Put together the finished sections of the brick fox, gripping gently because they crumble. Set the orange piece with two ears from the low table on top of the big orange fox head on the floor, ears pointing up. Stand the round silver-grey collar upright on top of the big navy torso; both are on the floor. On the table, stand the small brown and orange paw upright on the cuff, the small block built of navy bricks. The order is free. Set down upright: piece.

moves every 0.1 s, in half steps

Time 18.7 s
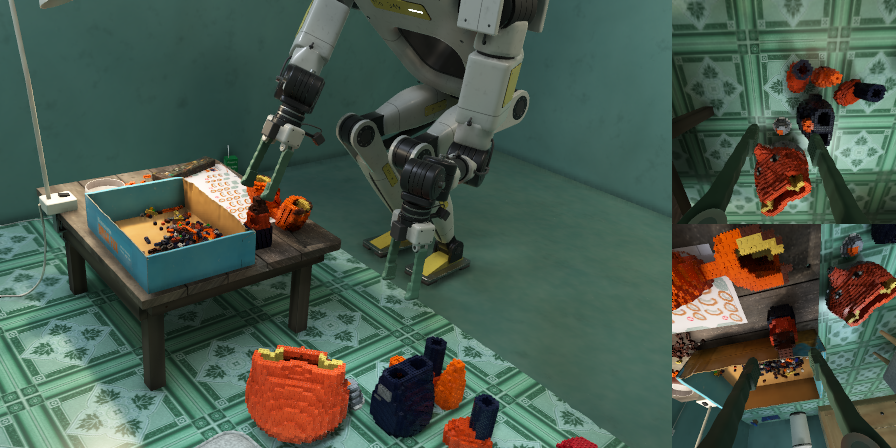C526 R469650590466590474559500419076e485616692 L553688557494600496545499411076e599641636

R469442555502498500500 L448452543496534508500
R456480578 L450452544496534508500e481498525
R448512588502498500500 L448452543496534510500e495500518
R448526590 L448454543496532510500e503500512
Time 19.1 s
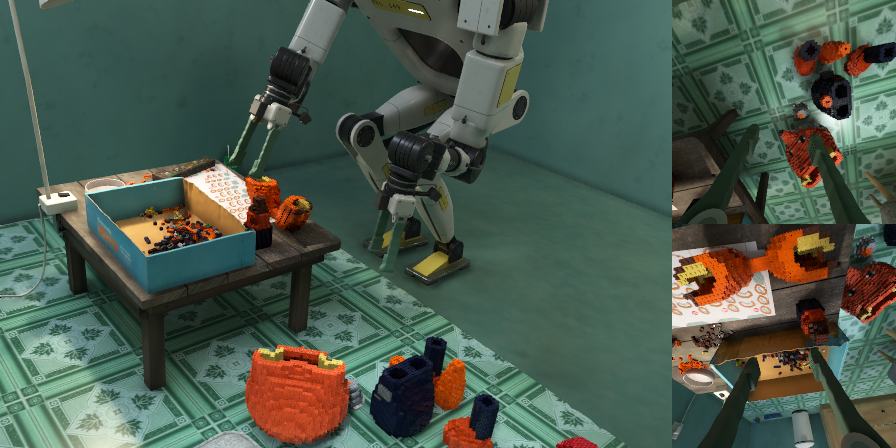C526 R460647607466590474561500421076e479622703 L541677567486599494520497402076e596641641

R449530592 L446456543494532508500
R449530592502498500500 L446458545494534508500
R448530590 L445464549496534510500
R448530590500498500500 L445468549496534510500e481496517
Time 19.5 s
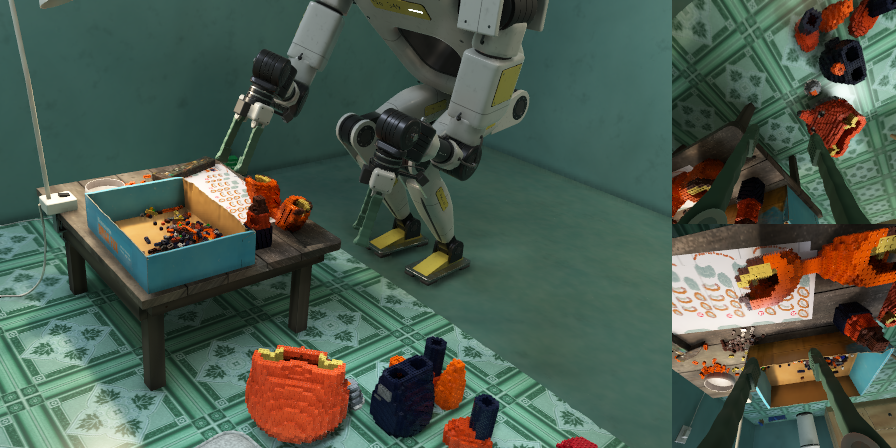C526 R448653627467591474562500422076e479631722 L529668577478597494495493400076e594641646

R450530590 L445472549498534504500e490500500
R450528588 L447478549500534500500e478498495
R450528588502498502500 L447482549502534500500e468496502
R450528588 L445484551500536500500e466494506
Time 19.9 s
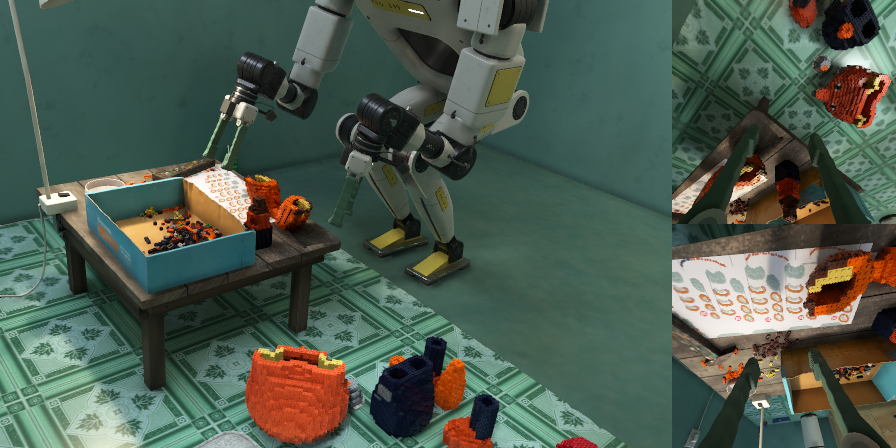C526 R437659647468591473564500423076e485637739 L518663588477597499469492405076e590640645

R454526580 L445488553500536500500
R460522570502500500500 L443492553502534500500
R471516551 L443492553502534500500e468492502
R482510531500500502500 L445494553500536500500e476494491
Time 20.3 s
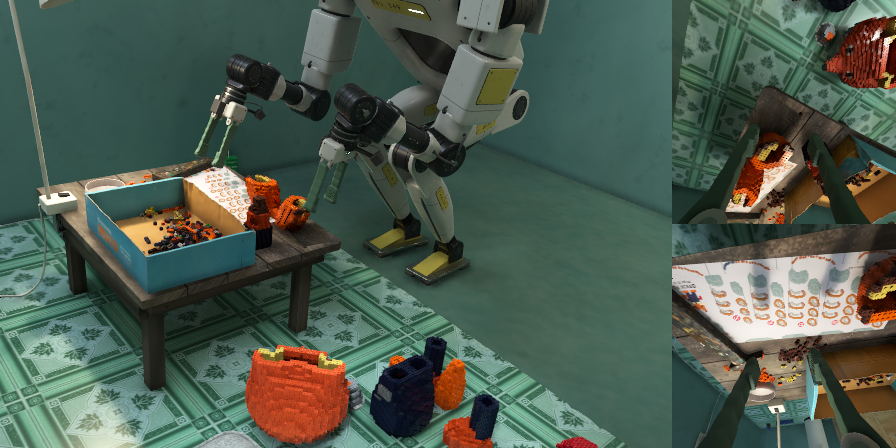C526 R430664660468591473564500423076e495640746 L505661600478597505445492417076e583639646

R491504514 L445494553500534500500e475494487
R496502504 L443496557502532498500e471494487
R498500500 L439496565504526496500e462490494
L434496571506518496500e454484502
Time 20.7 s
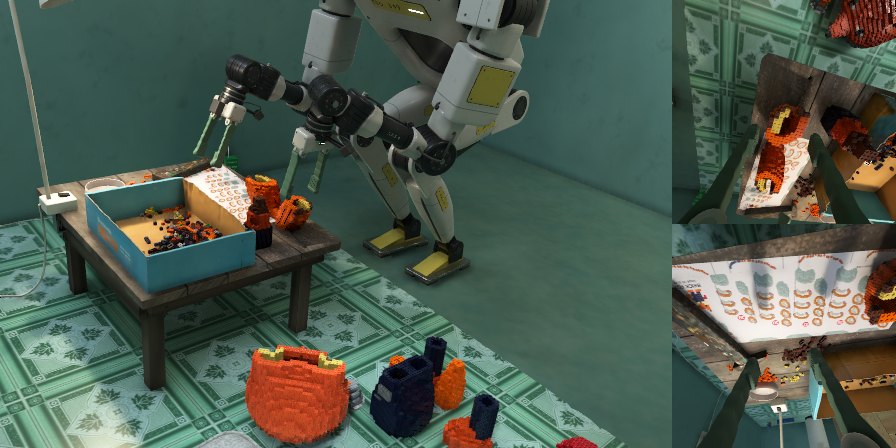C526 R429664662467591473564500423076e495640747 L492661614482598511428495431076e576637643

L437498569506512496500e456484498
L447500559506510496500e462486498
L462500544504508496500
L475498529504504498500
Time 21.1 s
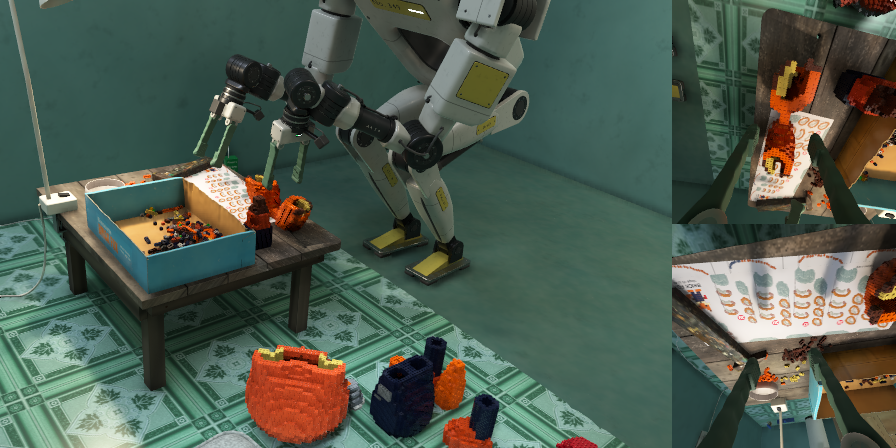C526 R429664662467591473564500423076e495640748 L482660626487598515423500436076e567634643

L487498513502502500500
hold
L500500500
hold
L500502500
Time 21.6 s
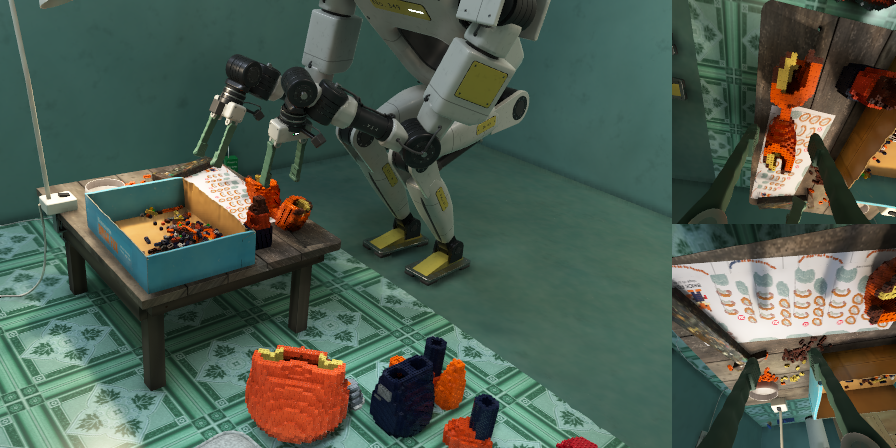C526 R429664662467591473564500423076e495640748 L481660627487598516423500436076e566633643

L500514500
L502530498
L502548498
L500560500e522508497
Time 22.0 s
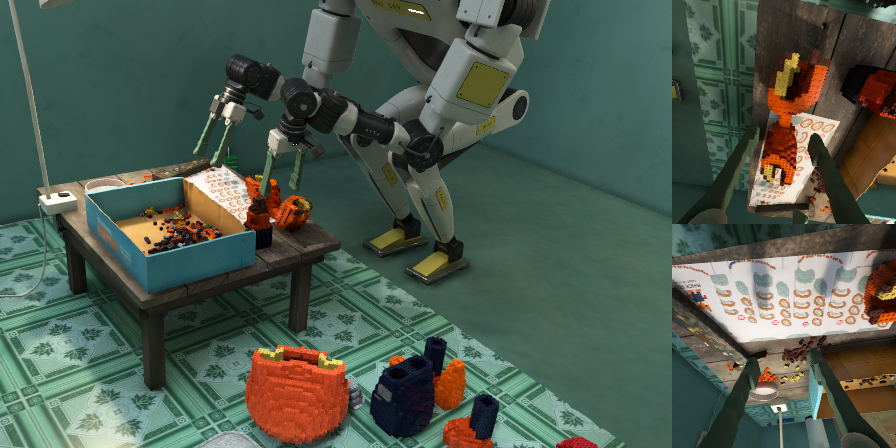C526 R429664662467591473564500423076e495640748 L481668626487598516423500436076e568634644

L500562500e520508497
L502554498e516506503
L500542500e510504502
L500532500e510504498
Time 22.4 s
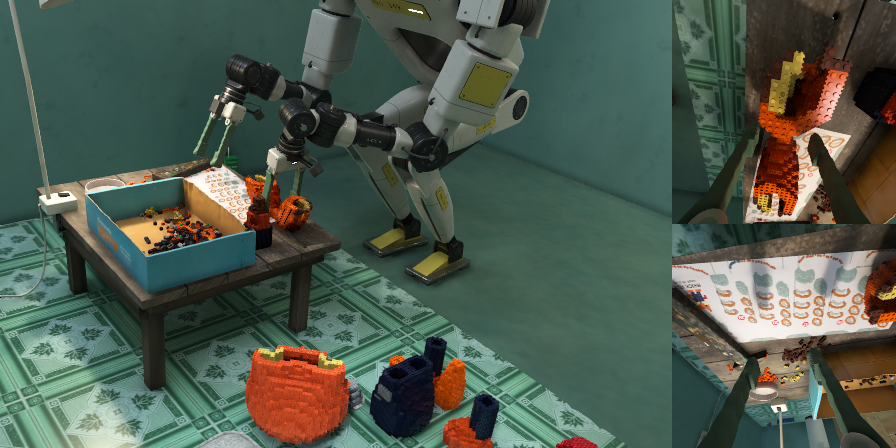C526 R429664662467591473564500423076e495640748 L481679626487598516423500436076e571635644

L500526500e508504500
L500522500e506502502
L500514500
hold
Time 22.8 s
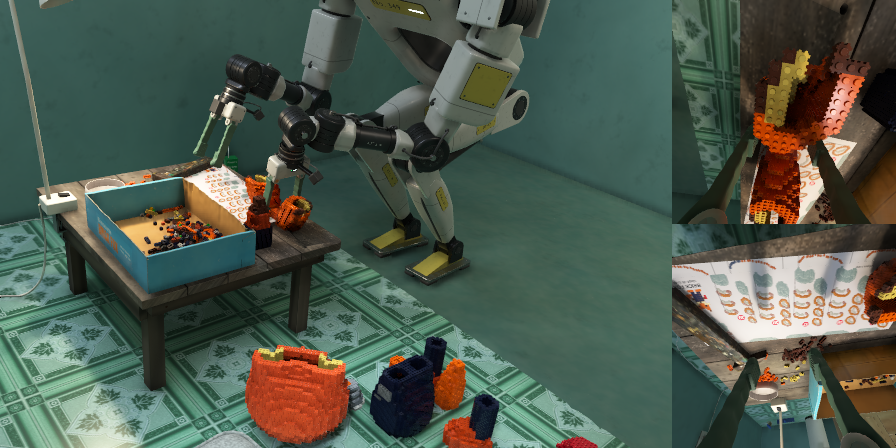C526 R429664662467591473564500423076e495640748 L481683626487598516423500436076e572636644

hold
L500498500500500500460
L500500500500500500460
L500500500500500500460
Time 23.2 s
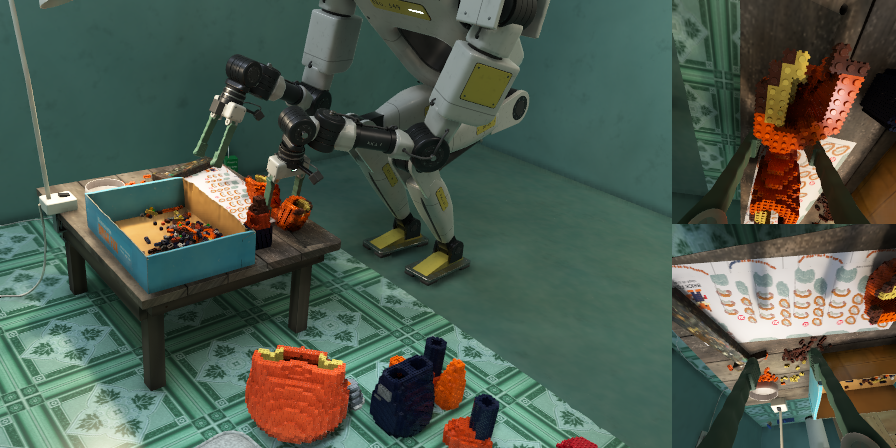C526 R429664662467591473564500423076e495640748 L481683626487598516423500436058e572636644

L500500500500500500460
L500500500500500500469
hold
hold
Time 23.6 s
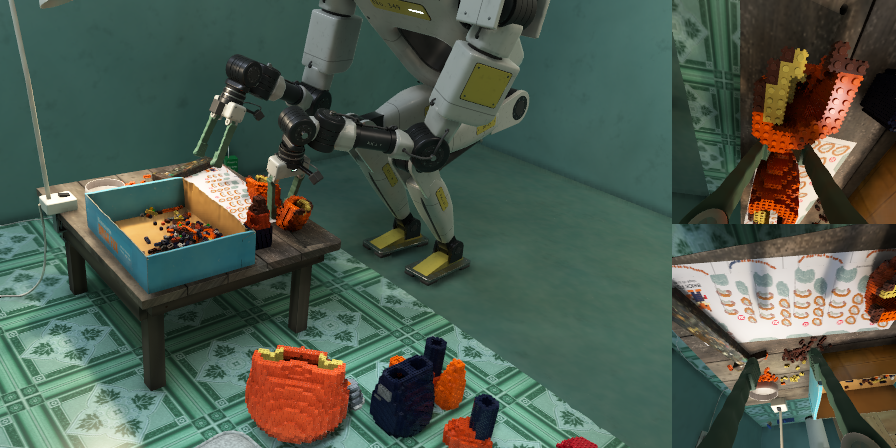C526 R429664662467591473564500423076e495640748 L481683626487598516423500436024e572636644

hold
L500498500
L500486500
L500474500
L500460498
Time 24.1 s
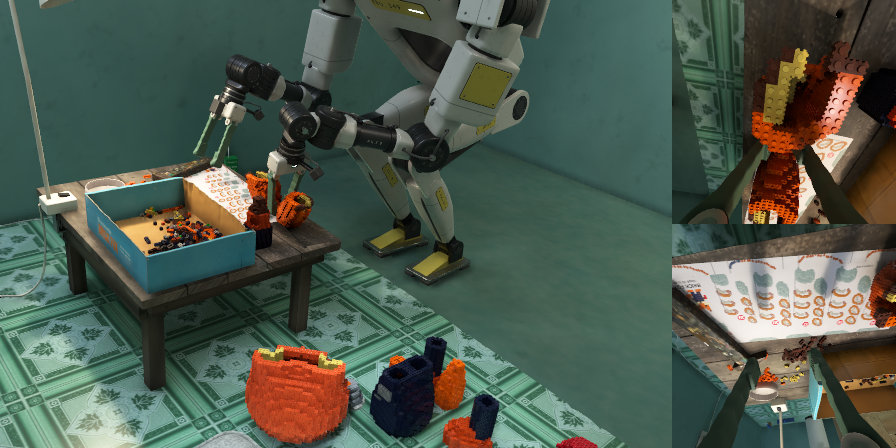C526 R429664662467591473564500423076e495640748 L481680626487598516423500436024e572636644

L500452498
L498458500
L500472502
L500486500
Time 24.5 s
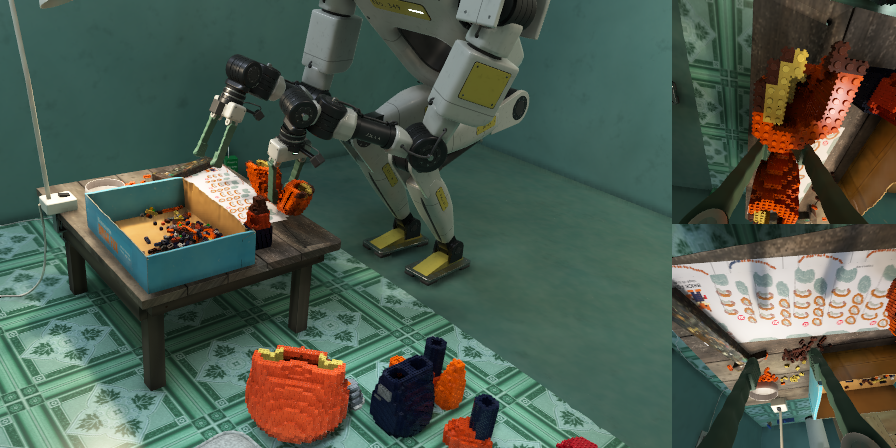C526 R429664662467591473564500423076e495640748 L481672626487598516423500436024e570635642

hold
hold
hold
L516498495500498500500
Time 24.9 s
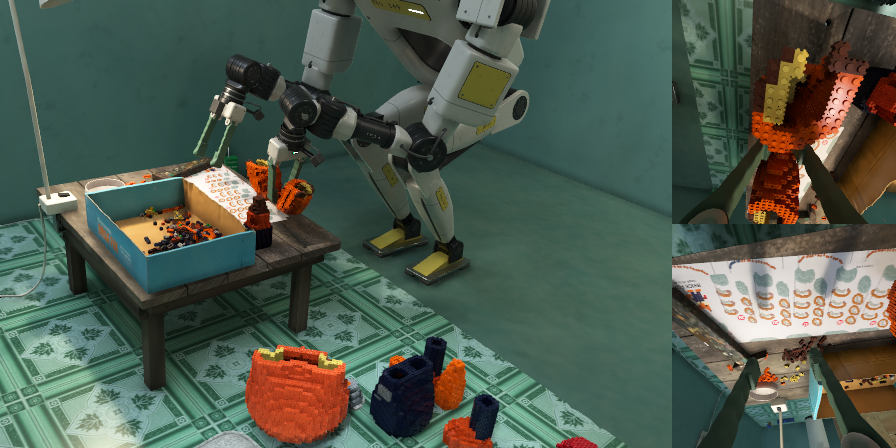C526 R429664662467591473564500423076e495640748 L481672626487598516423500436024e570635642

L535498488500496500500
L555500477500492502500
L570500465500490500500
L577500448500488498500e555516491
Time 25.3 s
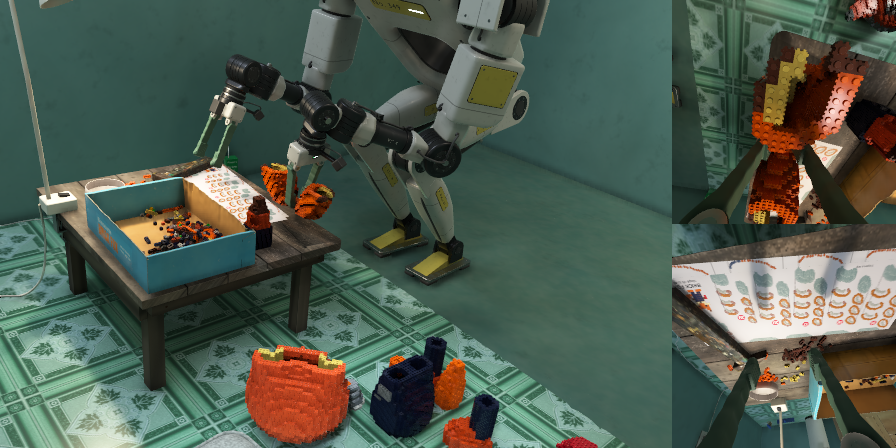C526 R429664662467590473564500423076e495640748 L494672620485598515427499432024e580638643

L575498432500484498500e547512486
L568500419500482498500e535508484
L556500411500480498500e521504479
L551500406500480498500e511502477
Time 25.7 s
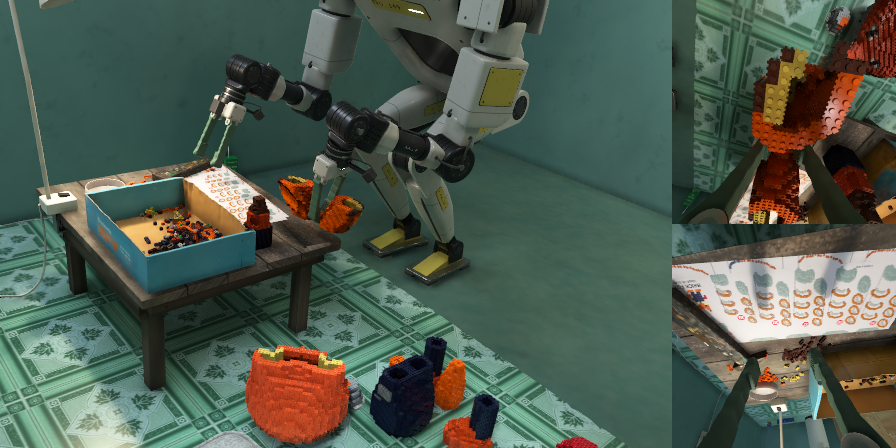C526 R429664662467591473564500423076e495640747 L508672601483598514438500422024e587640640

L549500404500482500500e507502472
L543502402498480500500e502500468
L533506398498480498500
L523510397498480498500
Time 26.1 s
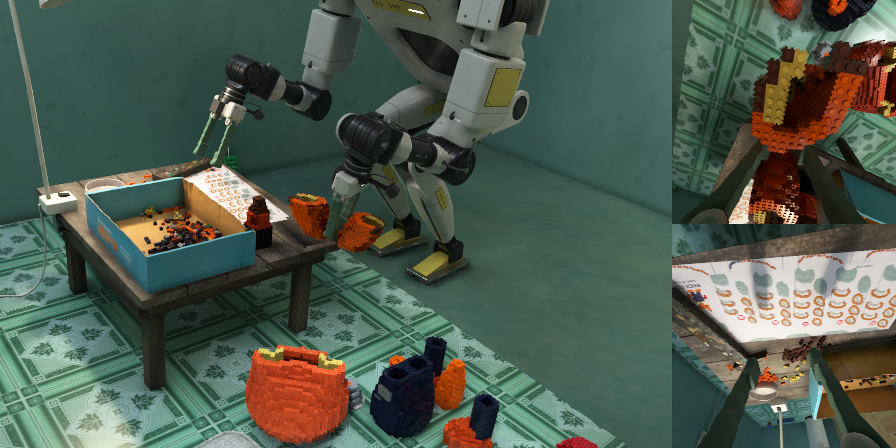C526 R429664662467591473564500423076e495640748 L517673580481598511450500414024e587640634

L515514397498480498500
L503520396498480500500
L493524396498480500500
L481528399498482500500
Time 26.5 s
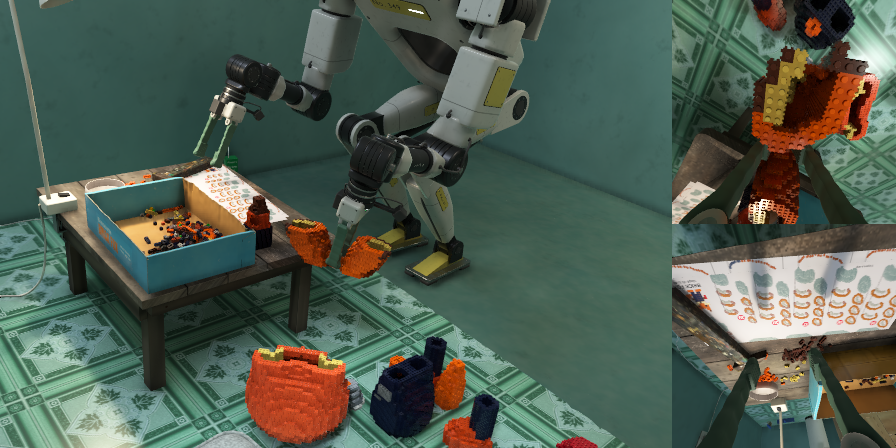C526 R429664662467591473564500423076e495640748 L517678557480598509463501407024e580637624

L473530401498482500500
L465532404498482500500
L463534406496484500500
L462534408496484500500
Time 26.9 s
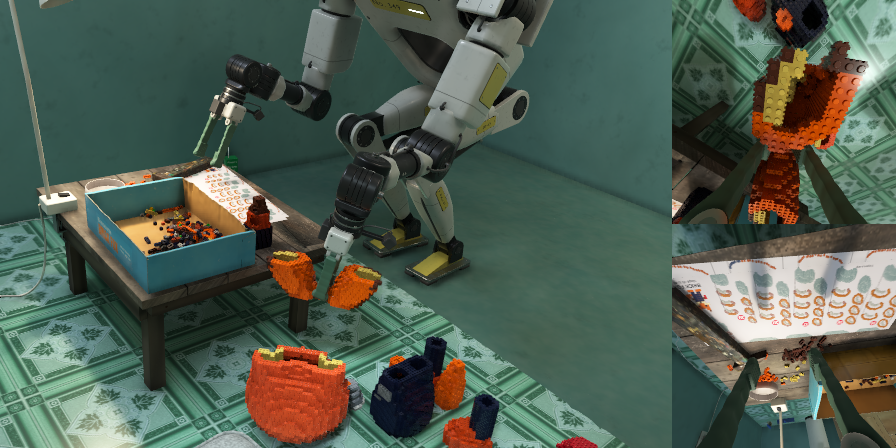C526 R429664662467591473564500423076e495640748 L510686536480598507475501403024e568630610

L462532408496484502500
L464530416496486502500
L468526426498486500500
L475518445498490500500
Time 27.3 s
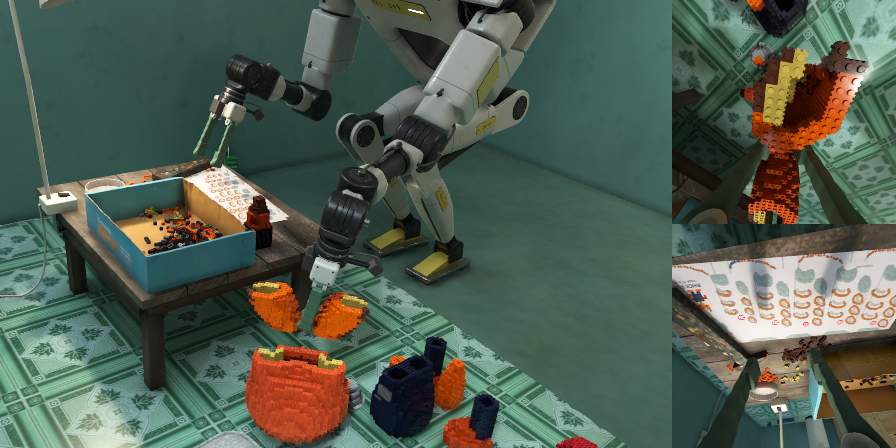C526 R429664662467591473564500423076e495640748 L503693519479598504485501401024e559617595

L482510465498494502500
L491504484
hold
hold
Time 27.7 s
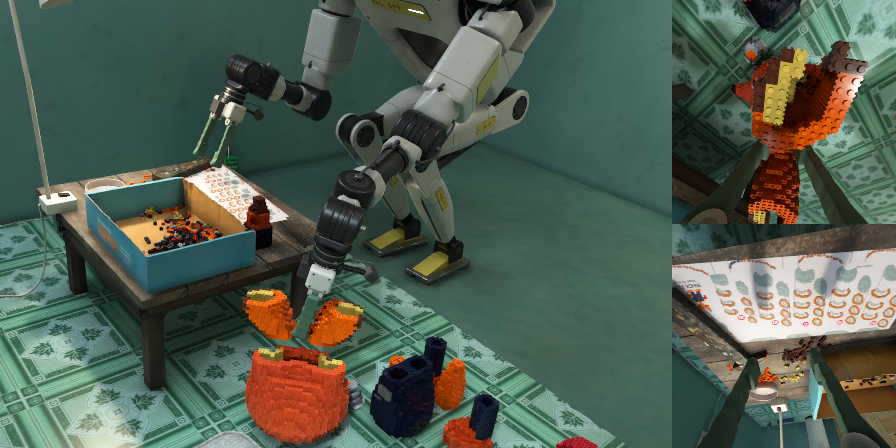C526 R429664662467591473564500423076e495640748 L501694516478598503487500401024e557613590

hold
L500514500
L500532498
L500544498
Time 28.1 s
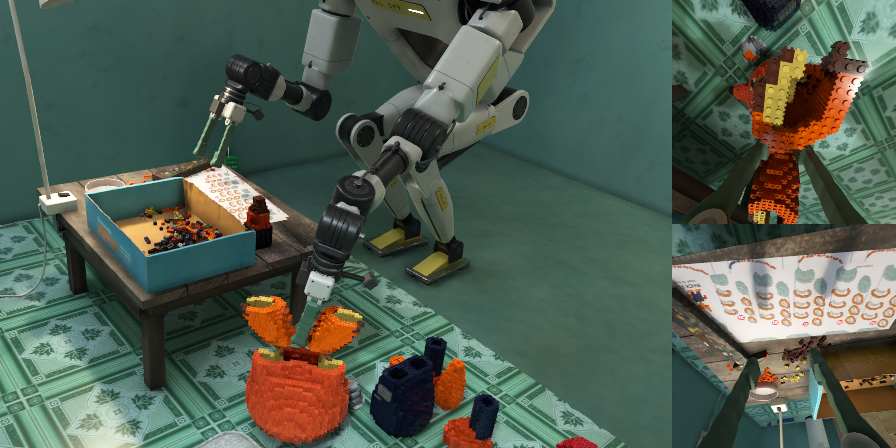C526 R429664662467591473564500423076e495640748 L501699516479598503487500401024e557612589

L500544498
L500536498
L500524500
L500516500
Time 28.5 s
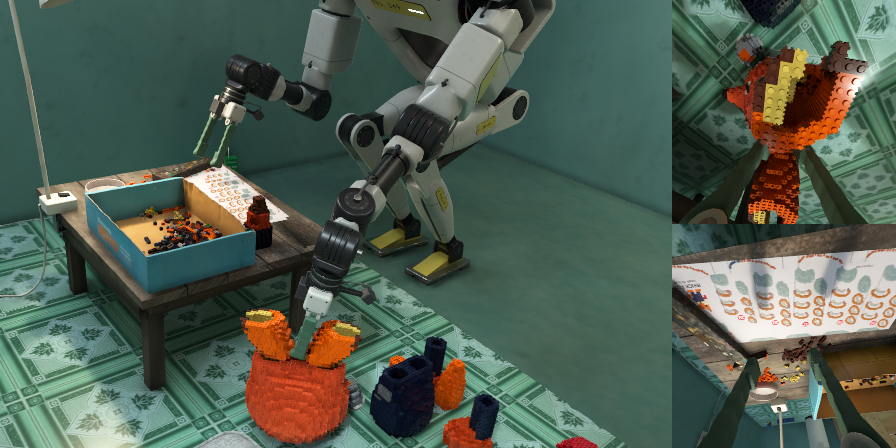C526 R429664662467591473564500423076e495640748 L501707516479598503487500401024e557608584

L500514500
L500508498
L500502500
hold
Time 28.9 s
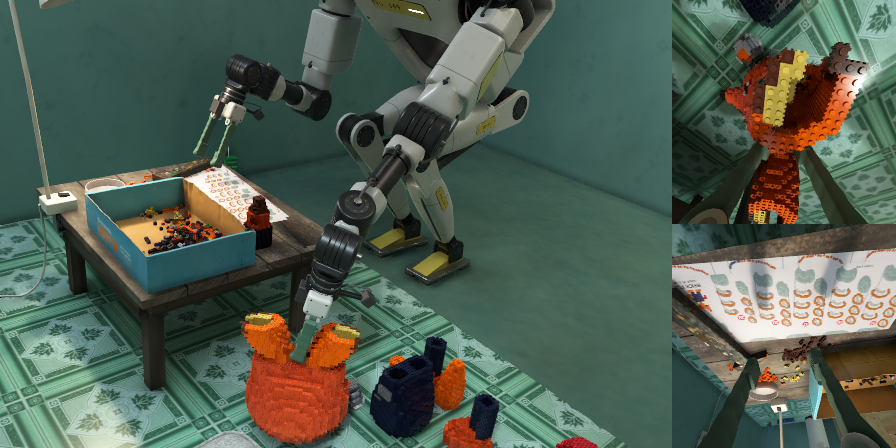C526 R429664662467591473564500423076e495640748 L501708515478598503487500401024e557607582

hold
L500500502
L500500502500500500540
L500500500500500500540
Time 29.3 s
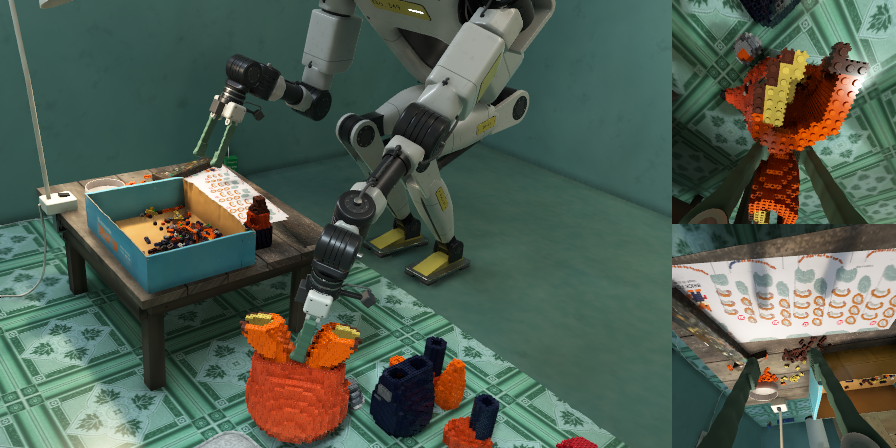C526 R429664662467591473564500423076e495640748 L501708516478598503487500401024e557607583

L500500500500500500540
L500500500500500500540
L500500500500500498538
hold
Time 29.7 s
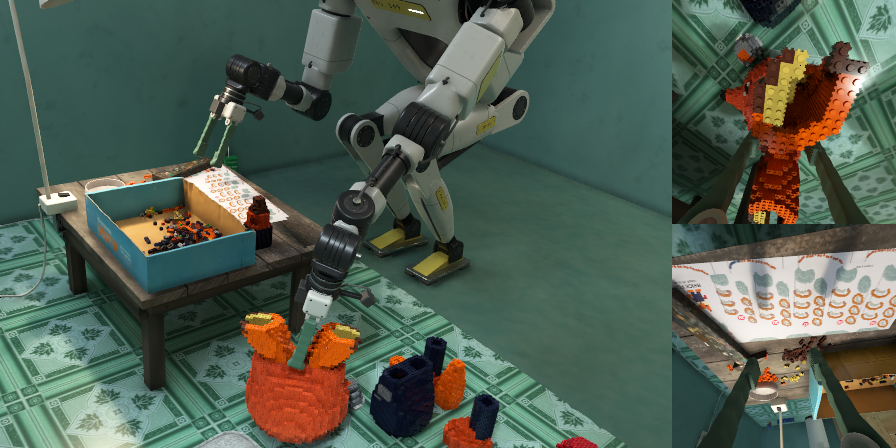C526 R429664662467591473564500423076e495640748 L501708516479598503487500401073e557607582

hold
hold
L500498500
L500484500e497512520
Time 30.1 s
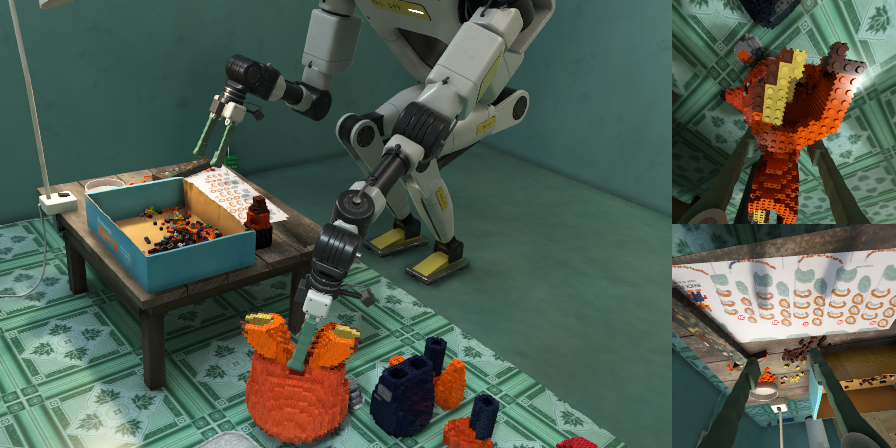C526 R429664662467591473564500423076e495640748 L502708515479598503487500401076e557607582

L500464500e494520532
L500438500e498526538
L502420502500498500500e500526536
L510416508502494500500
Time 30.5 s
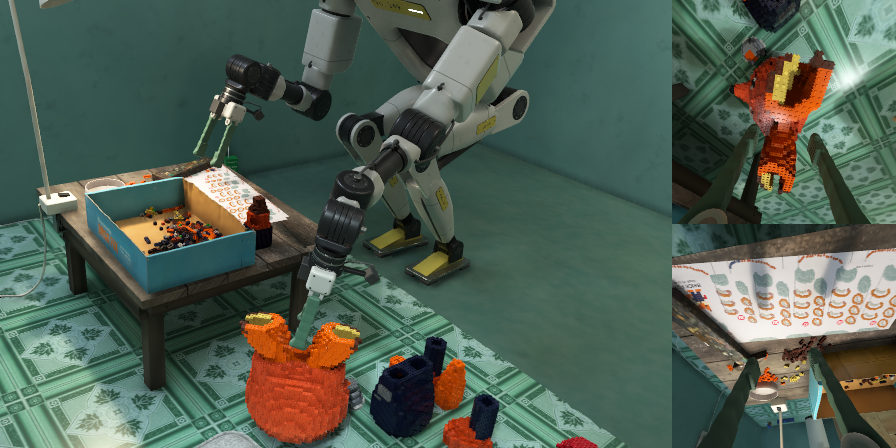C526 R429664662467591473564500423076e495640748 L502693516478598502488499401076e557612590

L515428515502490498500
L513458511502492498500
Le514512503
L502500500
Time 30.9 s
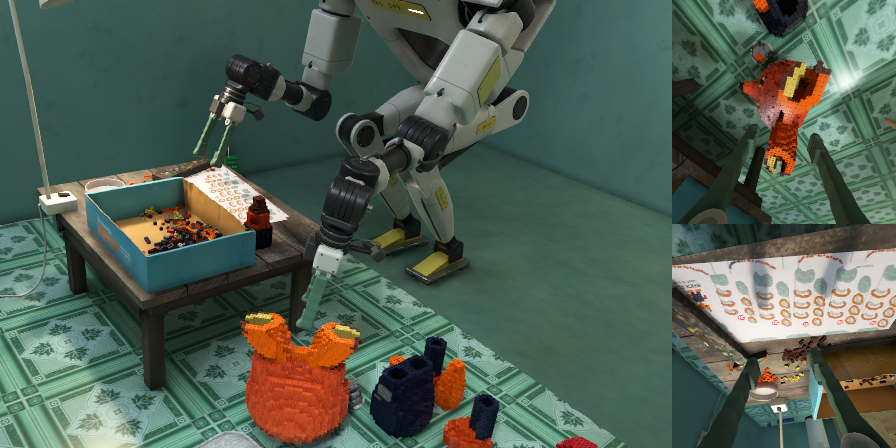C526 R429664662467591473564500423076e495640748 L504685518479598502493500400076e559617594

Le514506497
hold
L500500500e512506497
Le512506495
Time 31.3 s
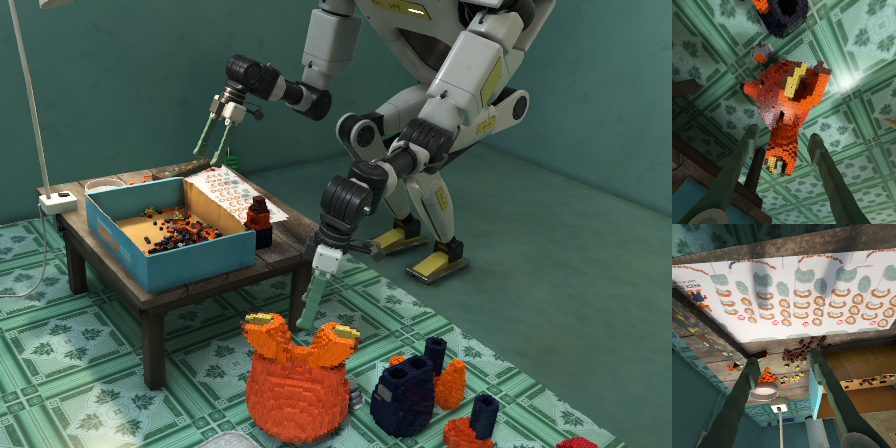C526 R429664662467591473564500423076e495640748 L504685518480598502493501400076e562618593

hold
Le508500492
hold
Le511498489
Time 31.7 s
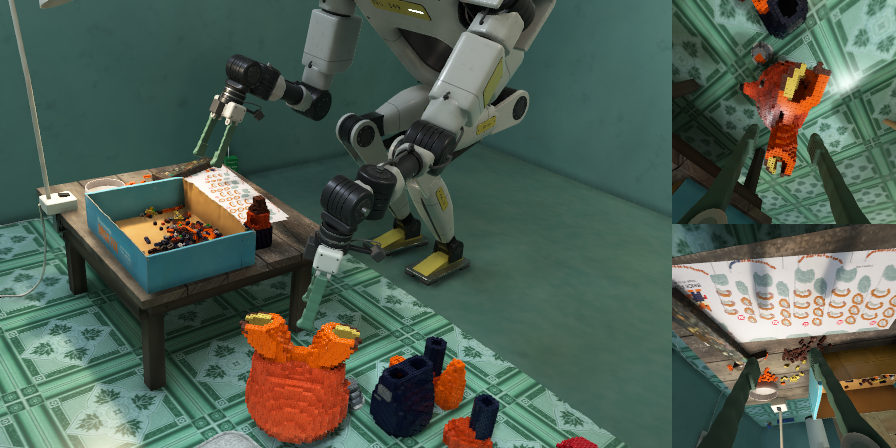C526 R429664662467590473564500423076e495640748 L504685518479598502493501400076e564619592

hold
Le509494484
Le509492480
Le509490478
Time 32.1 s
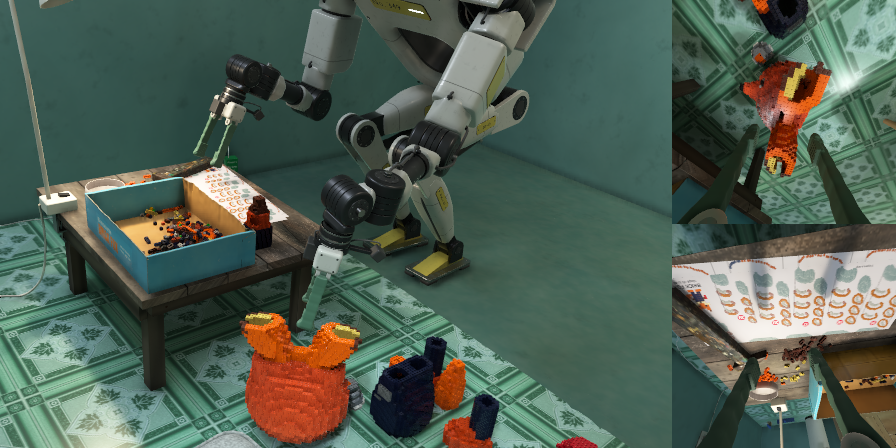C526 R429664662467591473564500423076e495640748 L504685518479598502493500400076e566618589

Le509490478
Le509488476
Le507486476
L502500500502500500481e509486478
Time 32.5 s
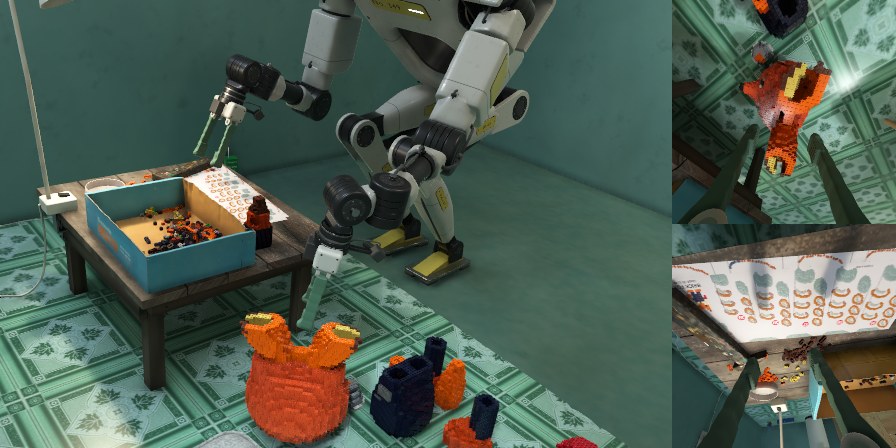C526 R429664662467591473564500423076e495640748 L504685518479598502493500400076e568615584

L513496513504488500500e506508506
L531488528506474500500e502532542
L542488536508466500500
L546490538508464498500
